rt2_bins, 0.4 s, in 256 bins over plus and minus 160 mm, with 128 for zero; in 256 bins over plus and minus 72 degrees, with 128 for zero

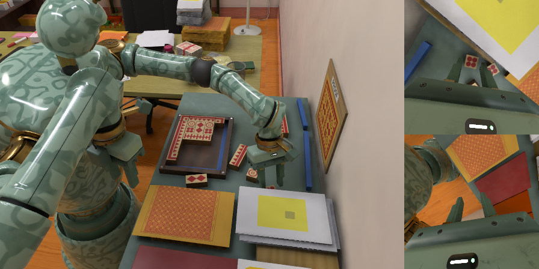R 338 -221 1041, 0 -1 -100, 94 -33 0, 39. L 651 -46 849, 13 -25 -96, -90 -44 -1, 40. Base. Camera 593 -574 1511, -17 72 -68, 98 17 -6

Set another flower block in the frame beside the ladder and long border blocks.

0 128 128 128 128 128 128 164 128 128 118 128 128 128 163 128 128 128
